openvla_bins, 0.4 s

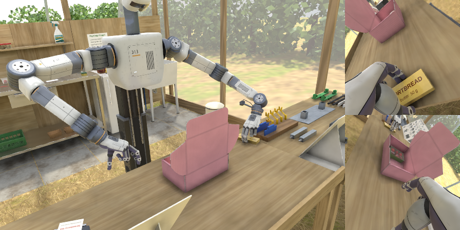R -197 198 989, 17 94 29, 97 -21 12, 96, tips 15 -12 123, 24 104 125, 6 106 125, -10 40 67, -22 39 60. L 430 130 1385, 7 93 36, 65 -31 69, 62, tips 15 -8 125, 24 -87 126, 7 -83 125, -10 -40 66, -22 -39 60. Base. Camera 669, -7 -93 -36

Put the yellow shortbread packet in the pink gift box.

128 128 128 128 128 128 255 128 128 128 128 128 128 128 128 128 128 128 128 128 128 128 128 128 128 128 128 128 135 128 124 128 128 131 128 128 133 128 128 128 128 128 128 128 128 128 128
